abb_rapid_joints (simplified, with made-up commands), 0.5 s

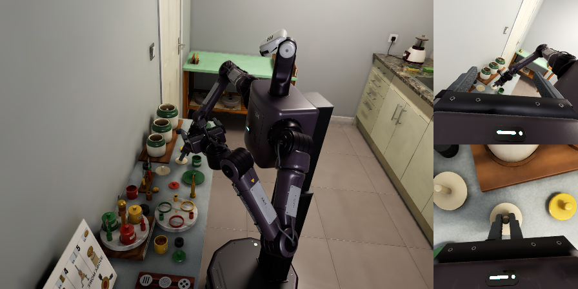R joints 71 87 -123 110 -18 -31 -59, 357 -441 787, 37 -17 -92, -41 -91 0, 13. L joints 20 41 12 137 -69 28 -86, 361 63 1279, 9 -99 -10, -95 -12 28, 110. Torso joints 782. Base. Camera 542 993 1832, -22 -81 -55, -97 22 7
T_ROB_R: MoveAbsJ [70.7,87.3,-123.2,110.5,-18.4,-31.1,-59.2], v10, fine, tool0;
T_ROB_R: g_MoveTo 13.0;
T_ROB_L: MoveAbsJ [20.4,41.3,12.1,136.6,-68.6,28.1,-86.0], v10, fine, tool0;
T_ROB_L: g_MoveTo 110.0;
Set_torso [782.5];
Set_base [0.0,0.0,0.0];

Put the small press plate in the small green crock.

T_ROB_R: MoveAbsJ [73.7,93.5,-118.7,115.6,-26.3,-30.6,-60.0], v50, fine, tool0;
T_ROB_R: g_MoveTo 7.0;
T_ROB_L: MoveAbsJ [20.3,41.3,12.2,136.7,-68.7,28.2,-86.0], v10, fine, tool0;
Set_base [0.0,0.1,0.0];
